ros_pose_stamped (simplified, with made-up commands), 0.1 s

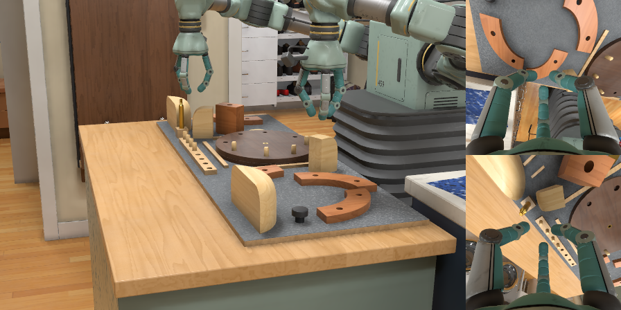R 613 -161 162, 0 0 -100, -44 90 0, 38, tips 0 -34 147, 20 12 147, -20 12 147. L 439 324 186, 0 -1 -100, 71 -71 1, 24, tips 0 20 147, 17 -10 147, -17 -9 147. Base. Camera 974 1565 479, -26 -93 -28, -96 27 0
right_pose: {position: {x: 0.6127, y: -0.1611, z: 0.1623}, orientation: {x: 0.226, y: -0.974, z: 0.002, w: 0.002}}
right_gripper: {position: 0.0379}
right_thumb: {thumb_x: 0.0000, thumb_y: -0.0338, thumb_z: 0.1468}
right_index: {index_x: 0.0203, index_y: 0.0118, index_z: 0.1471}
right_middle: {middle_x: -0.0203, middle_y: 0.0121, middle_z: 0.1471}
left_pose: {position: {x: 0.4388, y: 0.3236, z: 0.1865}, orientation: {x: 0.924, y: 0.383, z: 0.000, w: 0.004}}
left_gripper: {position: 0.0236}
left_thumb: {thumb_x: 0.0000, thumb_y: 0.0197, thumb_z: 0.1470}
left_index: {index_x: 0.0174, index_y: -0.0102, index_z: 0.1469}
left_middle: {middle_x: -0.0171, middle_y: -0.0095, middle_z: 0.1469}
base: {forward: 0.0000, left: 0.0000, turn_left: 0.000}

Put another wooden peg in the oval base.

right_pose: {position: {x: 0.6344, y: -0.1401, z: 0.1149}, orientation: {x: 0.252, y: -0.968, z: 0.000, w: -0.003}}
right_gripper: {position: 0.0268}
right_thumb: {thumb_x: 0.0000, thumb_y: -0.0227, thumb_z: 0.1468}
right_index: {index_x: 0.0176, index_y: 0.0100, index_z: 0.1466}
right_middle: {middle_x: -0.0181, middle_y: 0.0103, middle_z: 0.1466}
left_pose: {position: {x: 0.4243, y: 0.3617, z: 0.1992}, orientation: {x: 0.924, y: 0.384, z: -0.001, w: 0.000}}
left_gripper: {position: 0.0238}
left_thumb: {thumb_x: 0.0000, thumb_y: 0.0198, thumb_z: 0.1470}
left_index: {index_x: 0.0172, index_y: -0.0101, index_z: 0.1470}
left_middle: {middle_x: -0.0172, middle_y: -0.0096, middle_z: 0.1469}
base: {forward: 0.0001, left: 0.0000, turn_left: 0.000}
